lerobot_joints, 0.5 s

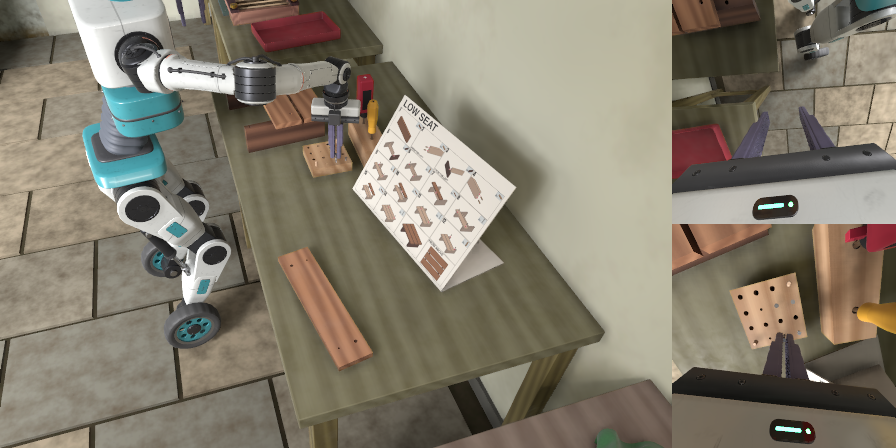R joints 106 55 -123 90 -81 71 -27, 490 -358 64, 0 0 -100, 85 -53 0, 6. L joints 143 84 -122 132 -72 102 -47, 295 341 218, 0 0 -100, -100 9 0, 56. Torso joints 333. Base. Camera -66 -1475 998, 32 64 -70, 90 -44 0
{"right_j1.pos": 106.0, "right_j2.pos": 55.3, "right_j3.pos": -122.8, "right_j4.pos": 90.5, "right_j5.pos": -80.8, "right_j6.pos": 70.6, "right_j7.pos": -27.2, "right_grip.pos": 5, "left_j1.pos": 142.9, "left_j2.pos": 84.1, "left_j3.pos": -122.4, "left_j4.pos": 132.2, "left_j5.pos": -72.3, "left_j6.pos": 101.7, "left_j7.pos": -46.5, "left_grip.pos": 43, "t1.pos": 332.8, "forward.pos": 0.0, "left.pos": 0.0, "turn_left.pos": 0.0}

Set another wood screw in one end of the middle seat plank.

{"right_j1.pos": 113.3, "right_j2.pos": 50.2, "right_j3.pos": -119.8, "right_j4.pos": 98.5, "right_j5.pos": -76.9, "right_j6.pos": 76.9, "right_j7.pos": -15.3, "right_grip.pos": 0, "left_j1.pos": 143.0, "left_j2.pos": 84.1, "left_j3.pos": -122.3, "left_j4.pos": 132.2, "left_j5.pos": -72.2, "left_j6.pos": 101.7, "left_j7.pos": -46.5, "left_grip.pos": 43, "t1.pos": 332.2, "forward.pos": 0.1, "left.pos": 0.1, "turn_left.pos": 0.0}
